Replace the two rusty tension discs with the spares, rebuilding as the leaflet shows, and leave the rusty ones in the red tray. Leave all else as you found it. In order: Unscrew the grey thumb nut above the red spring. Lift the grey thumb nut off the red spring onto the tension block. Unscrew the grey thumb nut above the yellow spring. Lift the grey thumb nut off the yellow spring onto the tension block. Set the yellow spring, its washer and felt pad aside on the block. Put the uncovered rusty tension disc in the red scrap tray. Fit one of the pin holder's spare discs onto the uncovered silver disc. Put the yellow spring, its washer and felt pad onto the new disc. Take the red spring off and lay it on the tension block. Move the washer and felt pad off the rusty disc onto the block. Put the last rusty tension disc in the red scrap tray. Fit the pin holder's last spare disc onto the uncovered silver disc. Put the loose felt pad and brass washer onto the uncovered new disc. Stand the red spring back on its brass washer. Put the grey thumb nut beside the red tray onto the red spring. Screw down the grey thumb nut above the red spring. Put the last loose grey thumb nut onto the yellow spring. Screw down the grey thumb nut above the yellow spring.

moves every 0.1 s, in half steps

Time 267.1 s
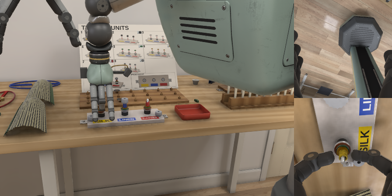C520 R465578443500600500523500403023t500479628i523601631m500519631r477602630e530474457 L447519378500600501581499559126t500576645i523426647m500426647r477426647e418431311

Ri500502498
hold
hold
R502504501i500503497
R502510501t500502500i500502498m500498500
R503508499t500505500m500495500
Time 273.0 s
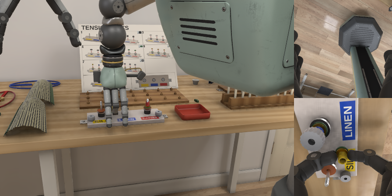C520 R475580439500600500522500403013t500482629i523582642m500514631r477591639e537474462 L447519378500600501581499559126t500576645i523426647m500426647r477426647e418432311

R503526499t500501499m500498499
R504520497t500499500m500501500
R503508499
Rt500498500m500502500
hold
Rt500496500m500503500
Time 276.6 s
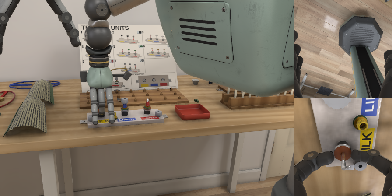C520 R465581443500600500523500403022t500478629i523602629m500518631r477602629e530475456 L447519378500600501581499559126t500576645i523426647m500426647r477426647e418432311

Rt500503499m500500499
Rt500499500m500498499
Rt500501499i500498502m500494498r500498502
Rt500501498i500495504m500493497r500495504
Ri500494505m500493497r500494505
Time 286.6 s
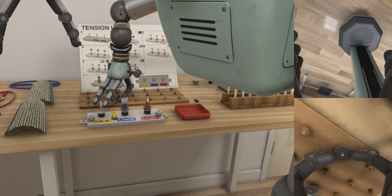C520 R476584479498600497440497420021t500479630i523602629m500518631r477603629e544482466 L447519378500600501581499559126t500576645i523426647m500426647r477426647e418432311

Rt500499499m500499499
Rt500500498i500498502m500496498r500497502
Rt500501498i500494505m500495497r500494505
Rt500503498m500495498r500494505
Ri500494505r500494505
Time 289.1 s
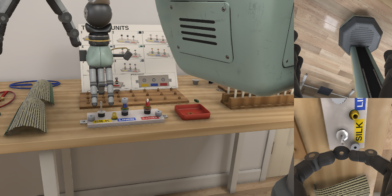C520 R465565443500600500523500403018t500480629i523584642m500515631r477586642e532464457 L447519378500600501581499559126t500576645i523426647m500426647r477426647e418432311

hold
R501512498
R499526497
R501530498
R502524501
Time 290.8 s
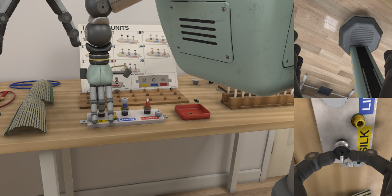C520 R464579443500600500523500403018t500480629i523583643m500516631r477586642e530473456 L447519378500600501581499559126t500576645i523426647m500426647r477426647e418432311

Ri500501500
Rt500498500m500501500
Rt500498500m500502500r500499500
Rt500496500i500506496m500505500r500505497
Rt500495500i500511493m500507500r500511492
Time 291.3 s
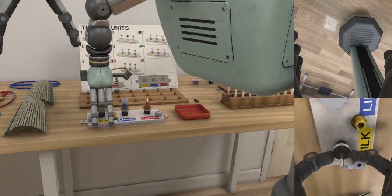C520 R464580443500600500523500403022t500478629i523585642m500518631r477586641e530474456 L447519378500600501581499559126t500576645i523426647m500426647r477426647e418432311

Rt500497500i500512492r500511492
Rt500498500i500511492r500505496
Ri500508494r500505496
R503496499i500506495
R503482499r500510492
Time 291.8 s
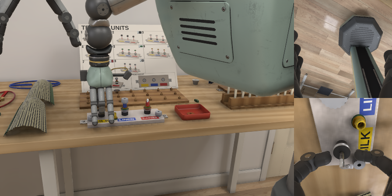C520 R464580443500600500523500403031t500474629i523600632m500524631r477594636e530474456 L447519378500600501581499559126t500576645i523426647m500426647r477426647e418432311

R504466500
R504450500
R510446498
R527460490e517472510
R543480483t500502500m500498500r500501499e524480515
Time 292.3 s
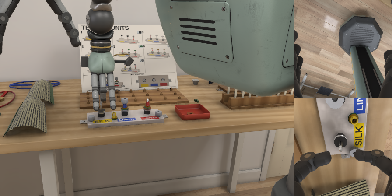C520 R467569442499600500523500403032t500474629i523602630m500524631r477602630e533466458 L447519378500600501581499559126t500576645i523426647m500426647r477426647e418432311

R549500481m500497499
R543512483m500499500
R527524488r500502498
R511528496
R504518500501500498500
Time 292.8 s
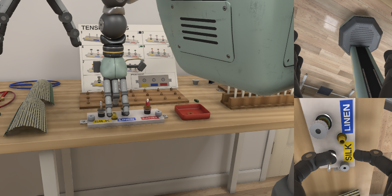C520 R475573439499600500523500403028t500476629i523602630m500522631r477601631e538468462 L447519378500600501581499559126t500576645i523426647m500426647r477426647e418432311

Rr500503497
R503498499
hold
R503502499t500501500m500498500r500502498
R502516501m500499500
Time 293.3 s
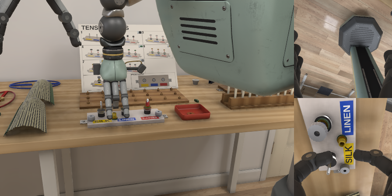C520 R475574439500600500523500403028t500476629i523602630m500522631r477601631e537468461 L447519378500600501581499559126t500576645i523426647m500426647r477426647e418432311

R501530503t500502499i500499501m500496498r500500499
R504538502t500501500i500500499m500499500r500502498
R504538500
R503532499t500502499i500499500m500497499r500503497
R503522499t500501500i500503497m500499500r500504496
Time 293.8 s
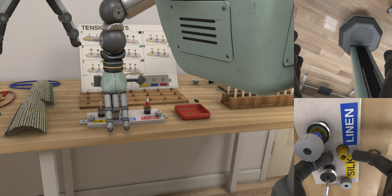C520 R476584439500600500523500403024t500477629i523598633m500520630r477599633e536475461 L447519378500600501581499559126t500576645i523426647m500426647r477426647e418432311

R502510501t500504500i500504496m500496500
Rt500504501m500496501
Rt500504501
Rt500504500m500495500
R503500499t500504500m500495500
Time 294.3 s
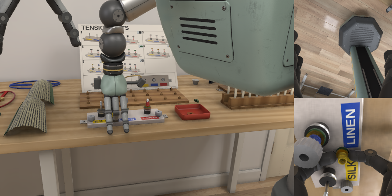C520 R475585439500600500523500403015t500482629i523598633m500515631r477598633e535476461 L447519378500600501581499559126t500576645i523426647m500426647r477426647e418432311

Rt500501500m500499500
Rt500501499i500504497m500497499r500504497
Rt500502498i500501500m500495497r500501500
Ri500497502r500497502
Rt500503498i500494505m500494497r500494505
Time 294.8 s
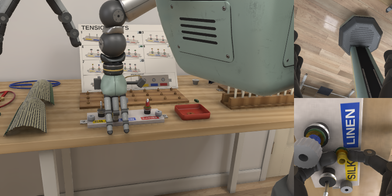C520 R475585439500600500523500403014t500482629i523596635m500514630r477596635e535476461 L447519378500600501581499559126t500576645i523426647m500426647r477426647e418432311

Ri500495504r500495504
Ri500498502r500498502
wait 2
R503498499i500499501r500499501
hold
R503496499
R503494499
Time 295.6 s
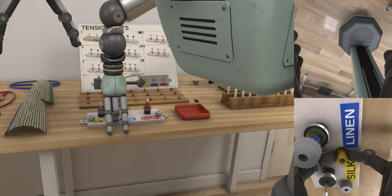C520 R475585439500600500523500403014t500482629i523591639m500513630r477591639e536476461 L447519378500600501581499559126t500576645i523426647m500426647r477426647e418432311

R502490501
R502474501
R503458499
R503436499e508456502
R497424501
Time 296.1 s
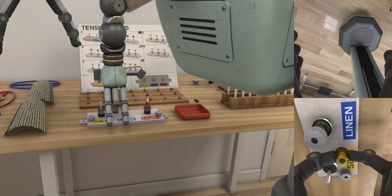C520 R475576439500600500523500403014t500482629i523591639m500513630r477591639e537469461 L447519378500600501581499559126t500576645i523426647m500426647r477426647e418432311

R478438510
R459462516
R454482518
R460494515
R481500509
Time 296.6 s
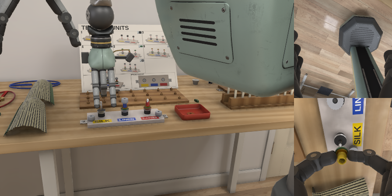C520 R466567443500600500523500403014t500482629i523591639m500513630r477591639e532465457 L447519378500600501581499559126t500576645i523426647m500426647r477426647e418432311

hold
hold
hold
hold
R501510498
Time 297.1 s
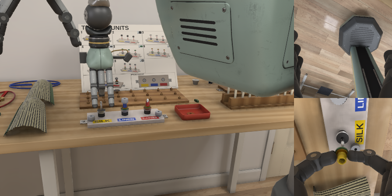C520 R465567443500600500523500403014t500482629i523591639m500513630r477591639e532465457 L447519378500600501581499559126t500576645i523426647m500426647r477426647e418432311

R499522497
R501522498
R503516499
R503514499
R503512499
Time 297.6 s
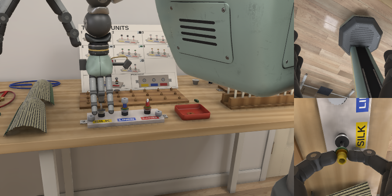C520 R465572443500600500523500403014t500482629i523591639m500513630r477591639e530469456 L447519378500600501581499559126t500576645i523426647m500426647r477426647e418432311

hold
hold
hold
R503504499
R503512499
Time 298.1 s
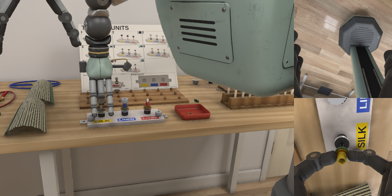C520 R465574443500600500523500403013t500482629i523591639m500513630r477591639e530469456 L447519378500600501581499559126t500576645i523426647m500426647r477426647e418432311

R503520499
R503524499t500503499m500496498
R503522499t500501500m500499500
R503516499t500499500m500501500
R503508499
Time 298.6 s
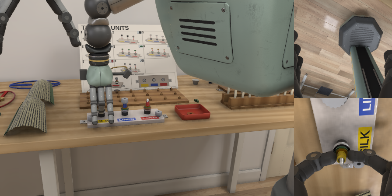C520 R465580443500600500523500403014t500482629i523591639m500514630r477591639e529473456 L447519378500600501581499559126t500576645i523426647m500426647r477426647e418432311

Rt500498500m500501500
Rt500498500m500502500
Rt500496500m500504500
Rt500494500i500504497m500507500r500504497
Rt500496500i500506496r500506496
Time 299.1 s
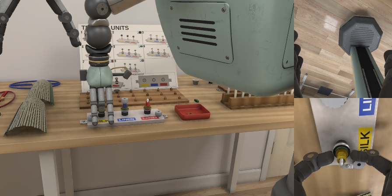C520 R465580443500600500523500403024t500477629i523592638m500519630r477592638e529473456 L447519378500600501581499559126t500576645i523426647m500426647r477426647e418432311

Rt500498500i500508493r500508493
Ri500508494m500502500r500508494
R503494499i500507494r500507494
R503476499i500505496r500505496
R504456500
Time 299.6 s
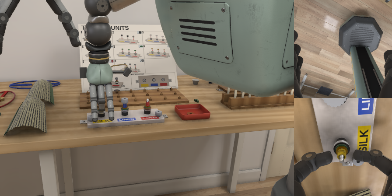C520 R465576443500600500523500403028t500476629i523602630m500522631r477602630e530472456 L447519378500600501581499559126t500576645i523426647m500426647r477426647e418432311

R514446502e517462510
R530450507e527464517
R557470515e546474530
R583492521
R601498525
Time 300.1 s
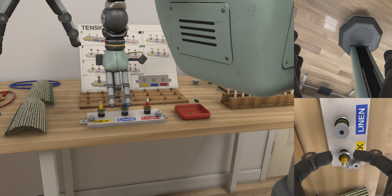C520 R479569446500600500523500403028t500476629i523602630m500522631r477602629e541464463 L447519378500600501581499559126t500576645i523426647m500426647r477426647e418432311

R604498524
R600498522
R588500519
R560506513500500500500
R534512507e524504509
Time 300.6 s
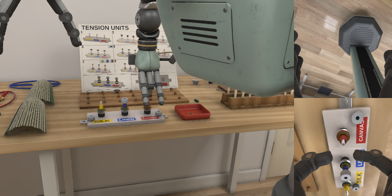C520 R500569452499600500523500403028t500476629i523602630m500522631r477602629e562463473 L447519378500600501581499559126t500576645i523426647m500426647r477426647e418432311

R514508502e507502503
R504502500e498498499
hold
hold
R502512496t500502500m500498500
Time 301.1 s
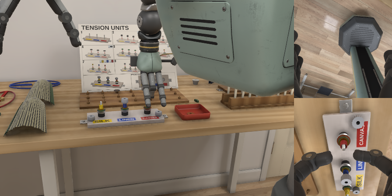C520 R501570452500600500523500403028t500476629i523602630m500522631r477602629e563463473 L447519378500600501581499559126t500576645i523426647m500426647r477426647e418432311

R502528496t500501500
R502532496t500503499i500498502m500495498r500498502
R501530498t500502500i500500499m500498500r500500499
R503526499i500500499m500498499r500499500
R503518499t500500501m500500501r500502498
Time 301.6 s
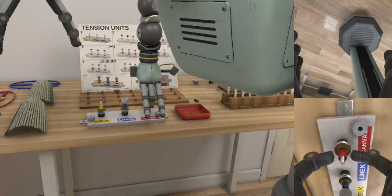C520 R501579451500600500523500403022t500478629i523599632m500518630r477599633e561469473 L447519378500600501581499559126t500576645i523426647m500426647r477426647e418432311

R501510498t500503500i500503497m500496501r500503497
R501502498t500505500
Rm500495500
Rt500504500m500495500
Rt500504500m500495500
